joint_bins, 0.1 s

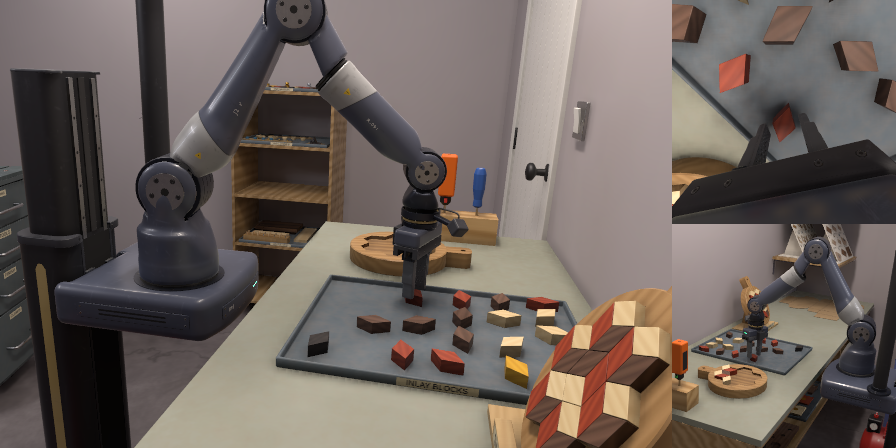R joints -9 40 92 1 48 30, 497 72 35, 0 1 -100, -37 -93 -1, 44. Torso joints 515. Base. Camera 513 -855 404, -17 95 -27, 98 19 4

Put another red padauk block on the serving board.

128 128 128 128 128 128 101 128 128 128 128
